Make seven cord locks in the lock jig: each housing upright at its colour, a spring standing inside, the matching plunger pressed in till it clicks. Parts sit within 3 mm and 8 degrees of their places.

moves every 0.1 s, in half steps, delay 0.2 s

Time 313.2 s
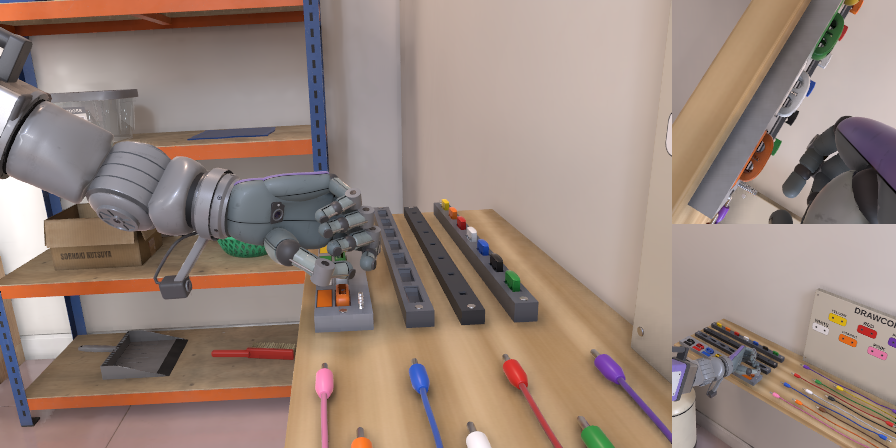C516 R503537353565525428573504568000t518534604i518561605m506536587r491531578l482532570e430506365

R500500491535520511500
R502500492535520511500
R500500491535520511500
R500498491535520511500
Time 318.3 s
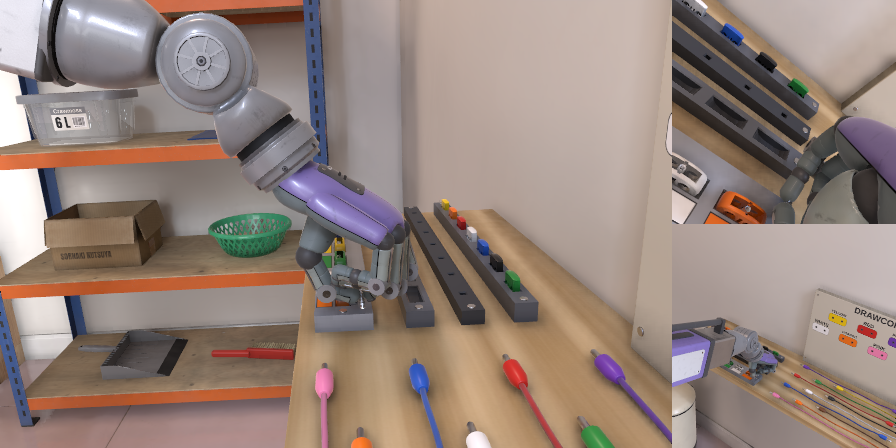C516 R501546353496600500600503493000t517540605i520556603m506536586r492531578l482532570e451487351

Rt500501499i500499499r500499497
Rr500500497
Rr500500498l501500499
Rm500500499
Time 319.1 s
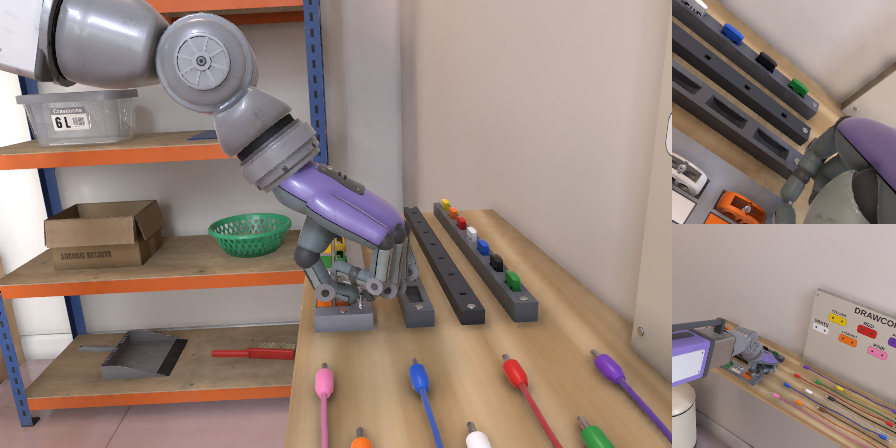C516 R501546353496600500600503493000t517539603i519556603m506535583r492531575l482532567e451487351

R501474503
R503470511
R516476538
R528486564
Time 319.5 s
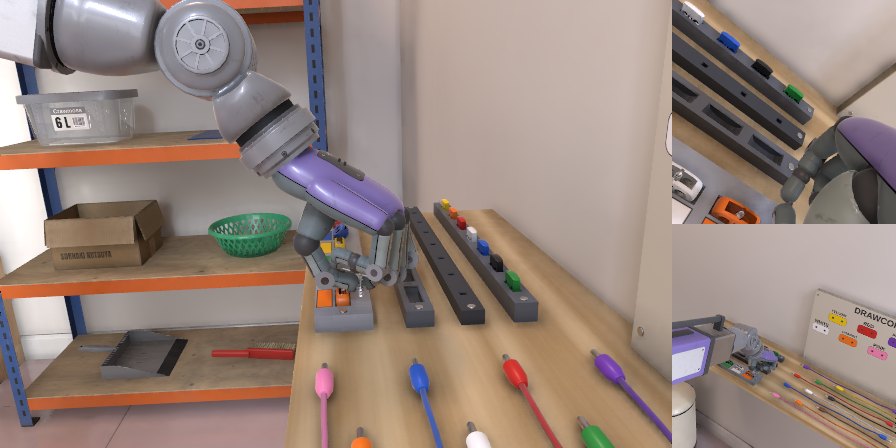C516 R502543354496600500600504493000t517539603i519556603m506535583r492531575l482532567e451485351

R538494587
R541496594
R541498598
R541498598
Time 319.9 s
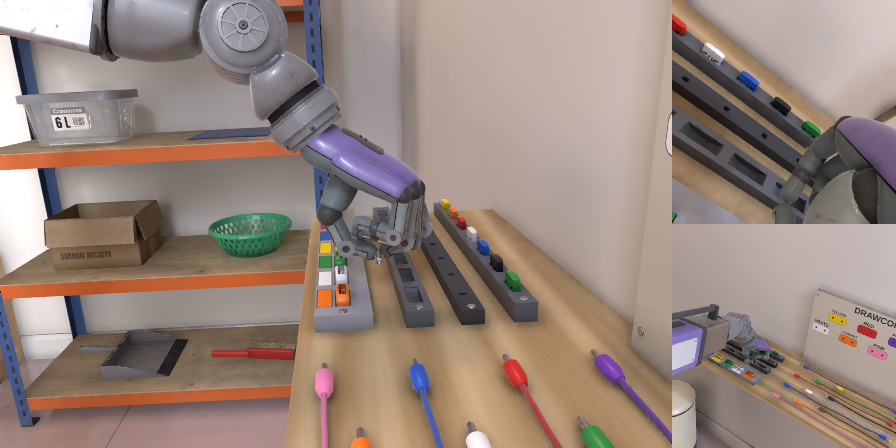C516 R507541367496600499600504493000t517539603i519556603m506535583r492531575l482532567e456483360

R541498598
R542498596
R542498596
R541500594
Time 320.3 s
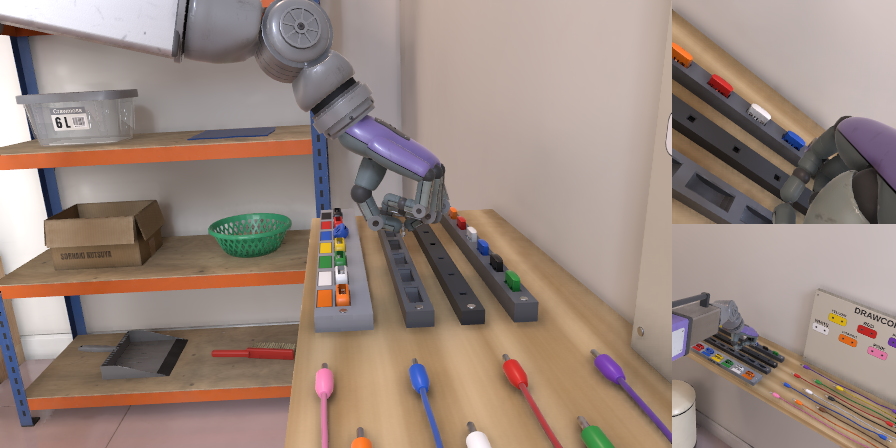C516 R516541386496600499600504493000t517539603i519556603m506535583r492531575l482532567e465483377

R534512581
R527524566
R515520537
R504508513
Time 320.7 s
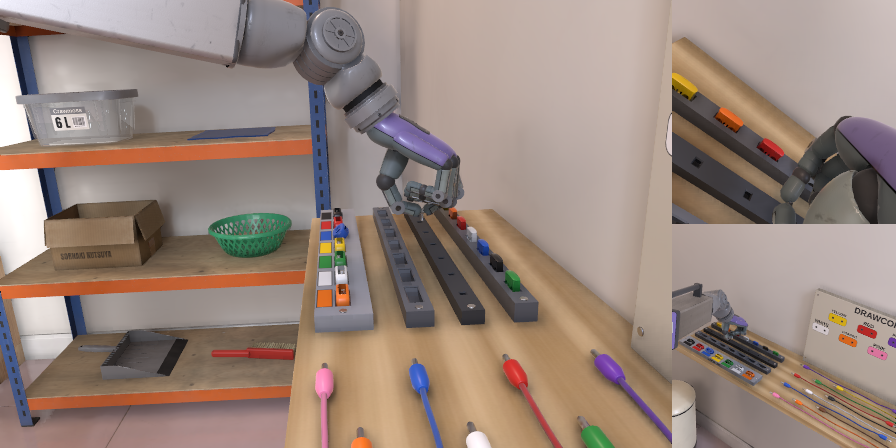C516 R523543404496600499600504493000t517539603i519556603m506535583r492531575l482532567e473485393

hold
Ri500500501
hold
R499502497
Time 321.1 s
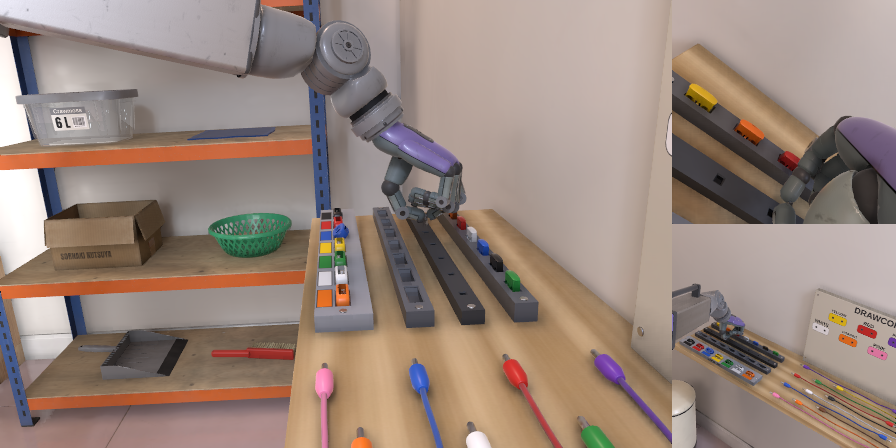C516 R525545408496600500600504493000t517539603i519556603m506535583r492531575l482532567e475487397

R498508499i500499500
R496508498i500499499
R496504498
hold
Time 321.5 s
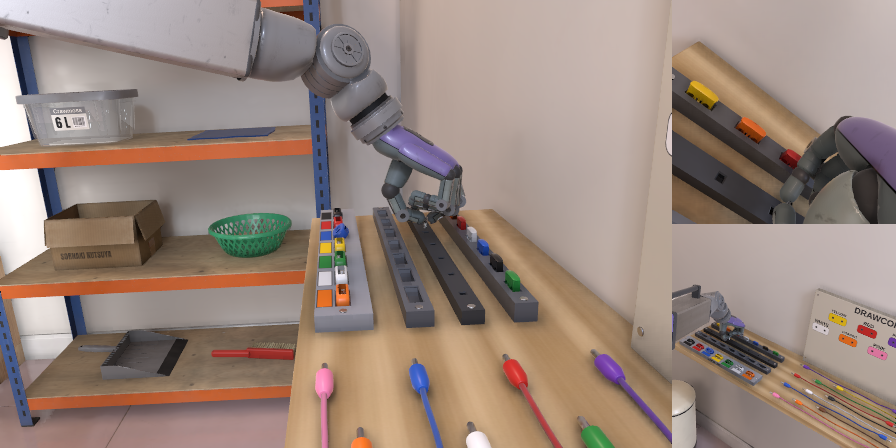C516 R525546408496600500600504493000t517539603i519556604m506535583r492531575l482532567e475488397

hold
hold
R500502500
R500506500t501501500
R498508499
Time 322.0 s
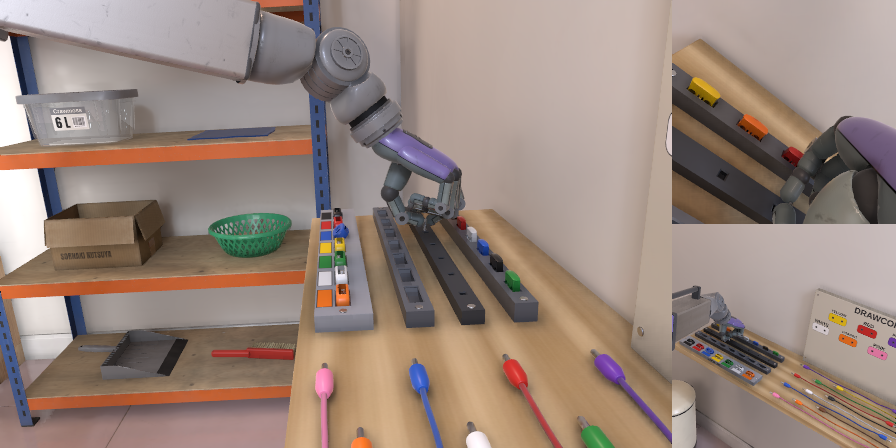C516 R524546407496600500600503493000t517539603i519556603m506535583r492531575l482532567e475489397

R498504499
hold
hold
hold
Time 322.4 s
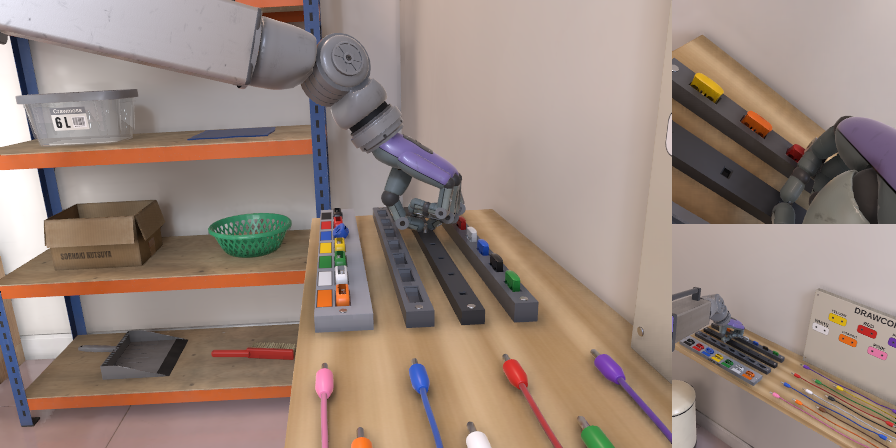C516 R524548408496600500600504493000t518539604i519556603m506535583r492531575l482532567e475490397

hold
R499498497t499500500r500500501
Rt500499500i500501500r500500501
Rr500500499
Rt501498500i500502500r500500499
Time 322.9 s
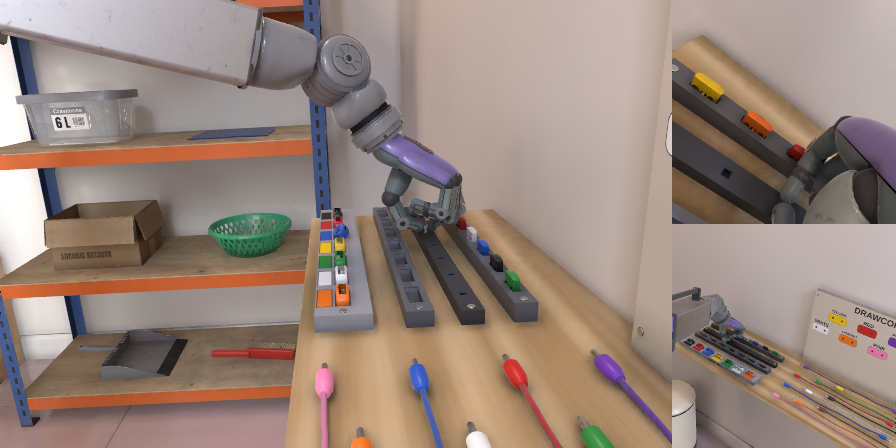C516 R525548408496600500600503493000t518539604i519556603m506535583r492531575l482532567e475490397

Rt500498500
Ri499503501m500500501l500500501
Rm500501502r500500501l500500502
Rm500501503r500500502
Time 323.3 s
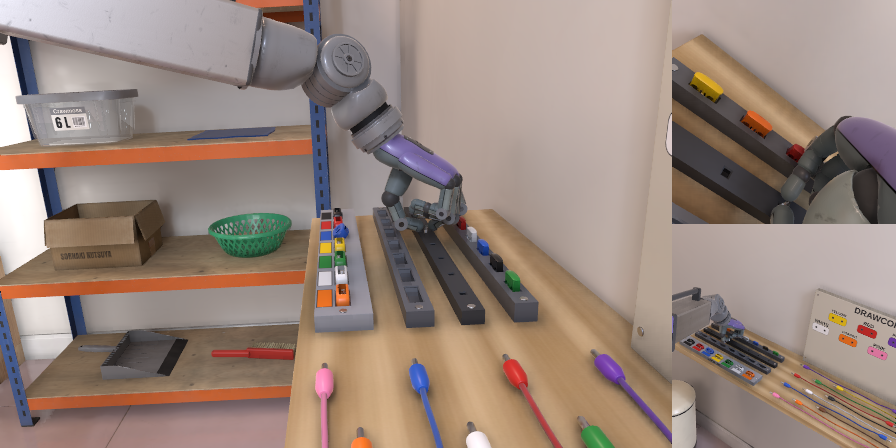C516 R525548407496600500600503493000t518537604i519558603m506535583r492531575l483532567e475490397

Rl500501502
R498494499l500501502
R498488499
R497480496m500500501
R497478492l500500501
R497482492
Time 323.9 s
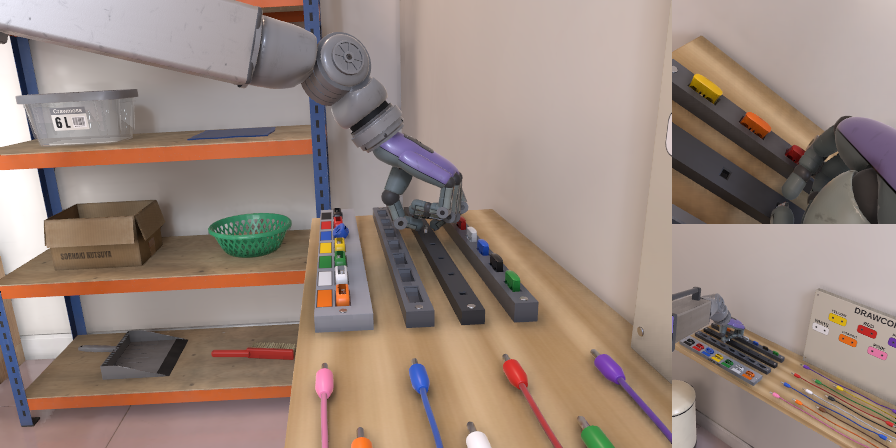C516 R525547408497600500600503493000t518537604i519560604m506536586r492531578l482532570e475490397

R498490495
hold
hold
R494490499t500498500i500502500
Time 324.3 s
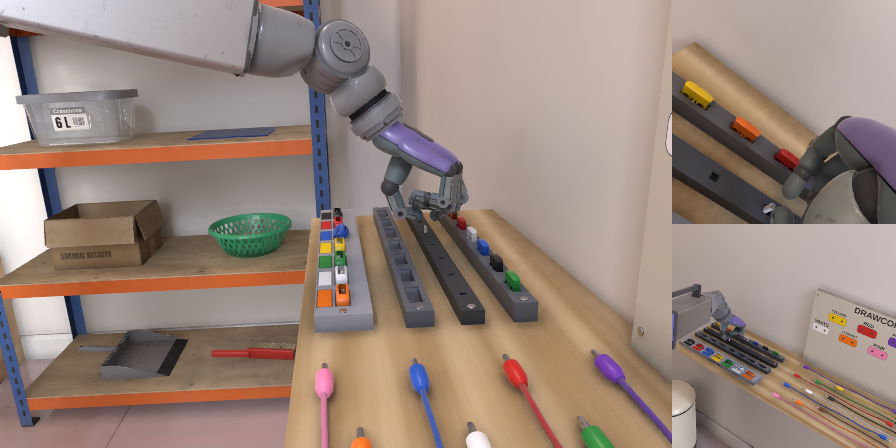C516 R524544407496600500600503493000t518536604i519560604m506536587r492531578l482532570e475487396

R482482500501500498500t500494500i500505501
R459482501501498494500t500493502i499506501
R436488503500494491500i499505501
R422492502499492488500t500497500
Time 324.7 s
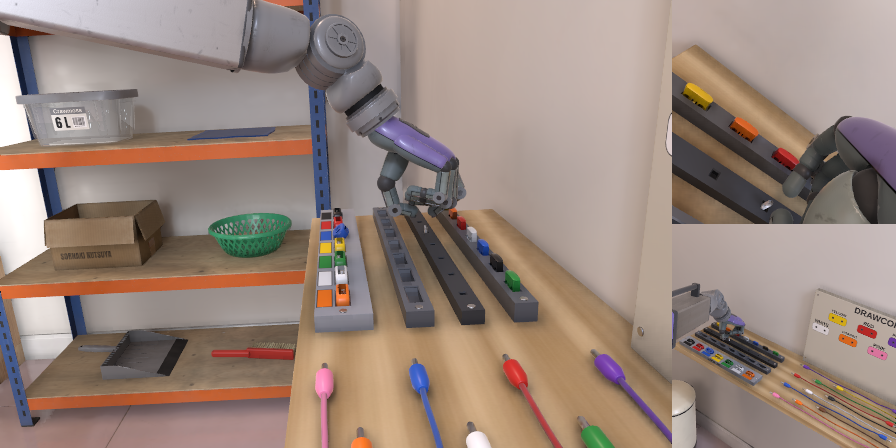C516 R522543407497600500600503493001t518533604i519563605m506536587r492531578l482532570e474486396

R417492504500492487500
R418492502500492487500
R422494502500492487500
R447504502
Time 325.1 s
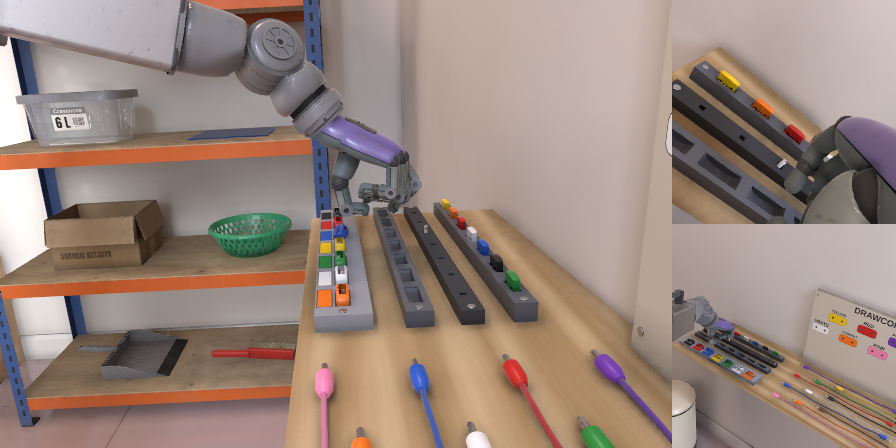C516 R508541407506600500600494498007t518529604i518566605m506536587r492531578l482532570e457486395

R471514499
R491512500
hold
hold
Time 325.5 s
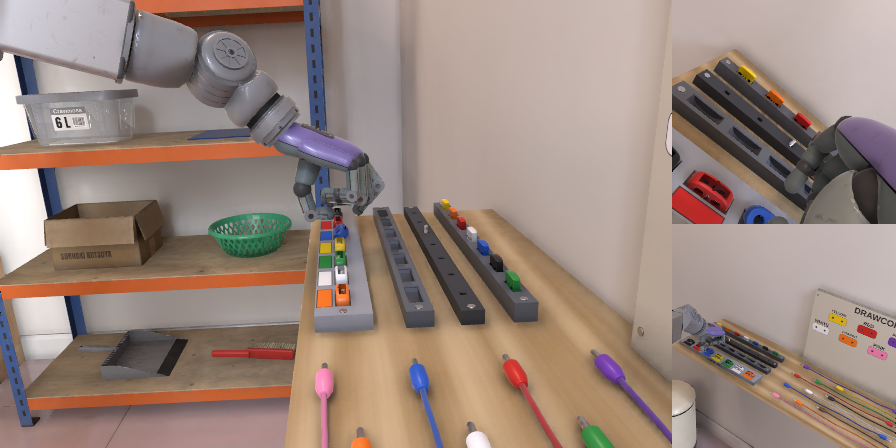C516 R499542407511599500599489501007t518529604i518566605m506536587r492531578l482532570e444487393

hold
R499502497
R499506497
R498510499
R498510499
R498510499
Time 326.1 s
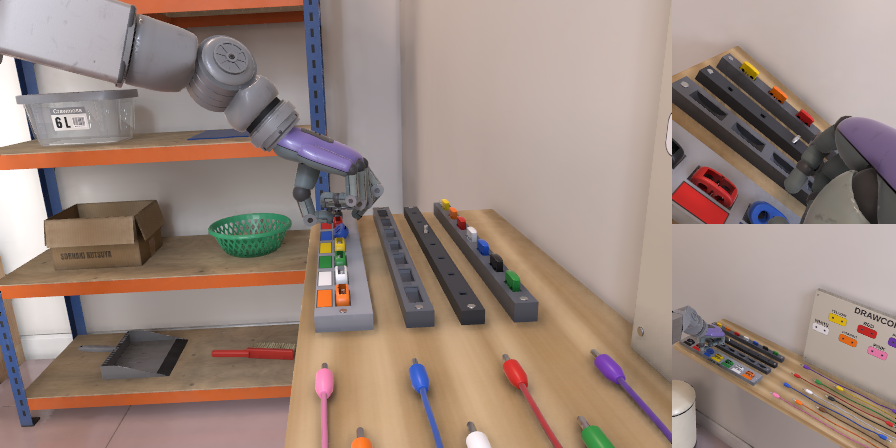C516 R499543408510599500599490501007t518529604i518566605m506536587r492531578l482532570e444488393

R498508499
R500506500
R500504500
R501504498
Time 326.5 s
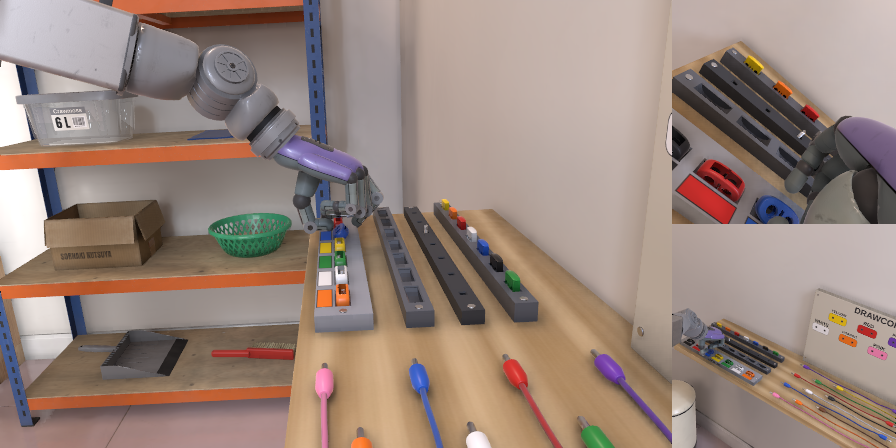C516 R499546408510599500599490501007t518529604i518566605m506536587r492531578l482532570e444490393

hold
R499502497
hold
hold
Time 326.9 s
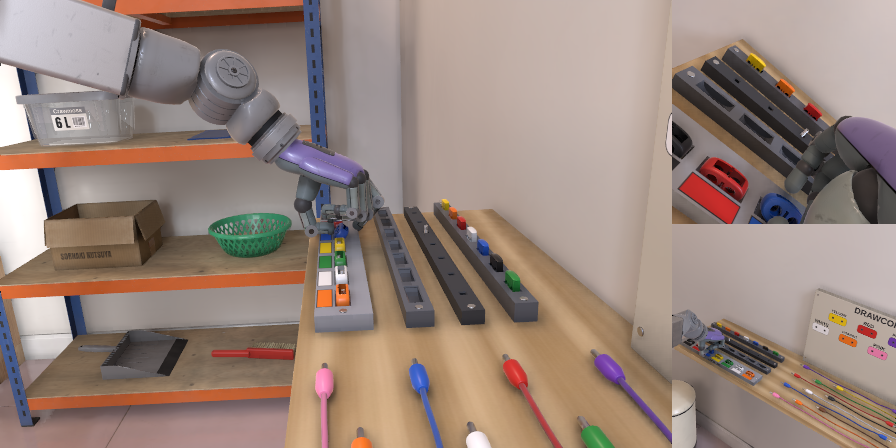C516 R499547408510599500599490501007t518529604i518566605m506536587r492531578l482532570e445491393

R501500498
hold
R498498499
hold
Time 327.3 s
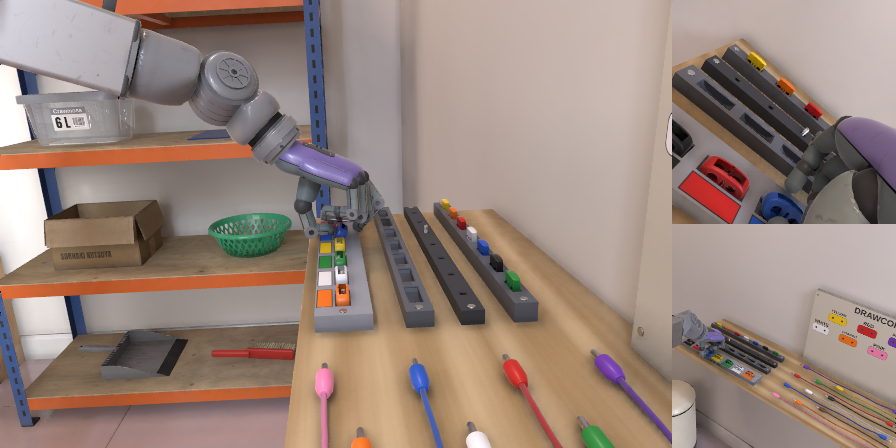C516 R499547408510599500599490501007t518529604i518566605m506536587r492531578l482532570e445492393

hold
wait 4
R496498498
R493498496
R491498495
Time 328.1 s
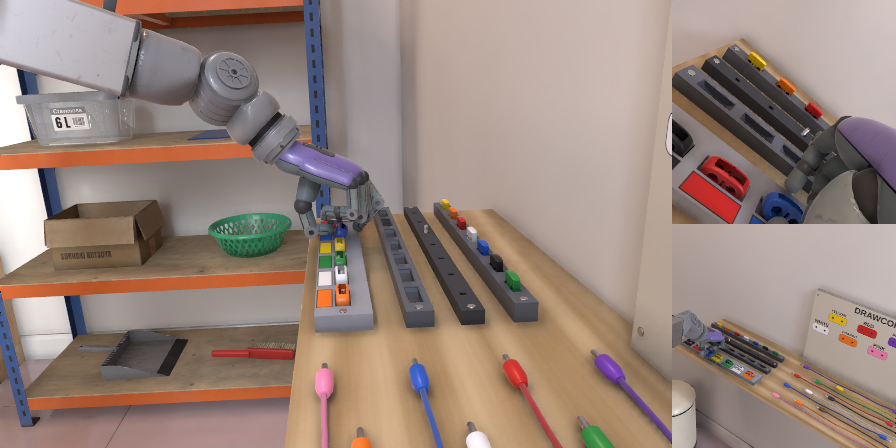C516 R499547408510599500599490501007t518529604i518566605m506536587r492531578l482532570e445492393

R493496496
R495496497
R496496500
R496496500
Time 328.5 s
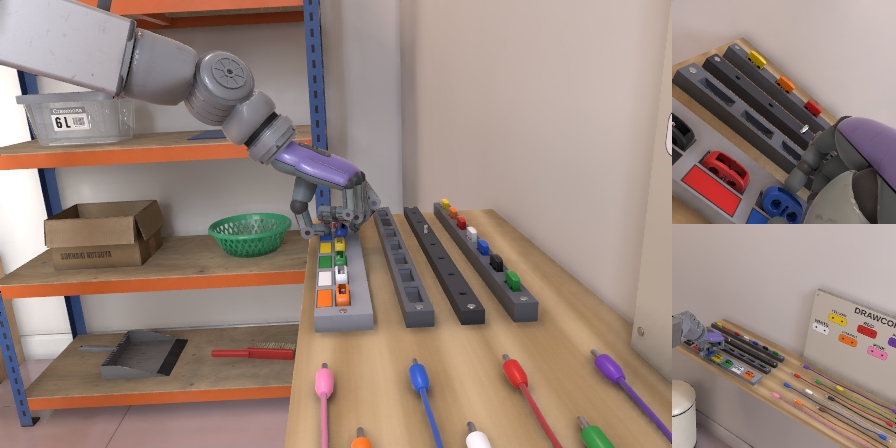C516 R498547407510599500599490501008t518529604i518566605m506536587r492531578l482532570e444491393

R496496500
hold
R496498498
R495498497
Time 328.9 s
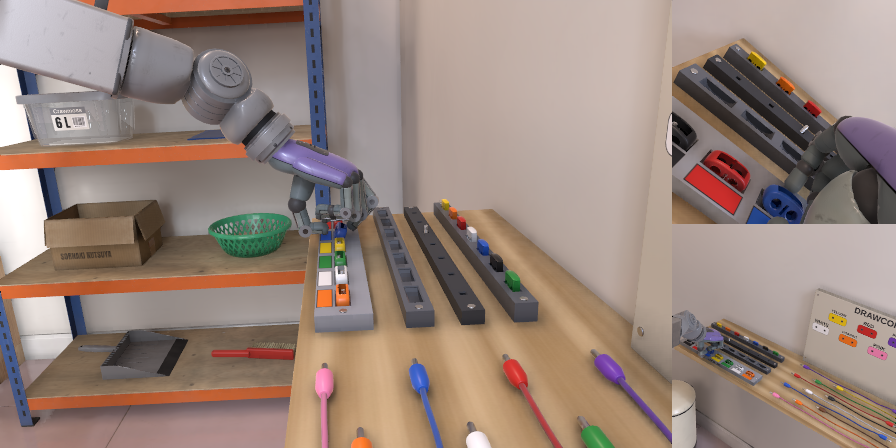C516 R497547407510599500599490501008t518529604i518566605m506536587r492531578l482532570e443491393

hold
R496500500
R496500500
hold
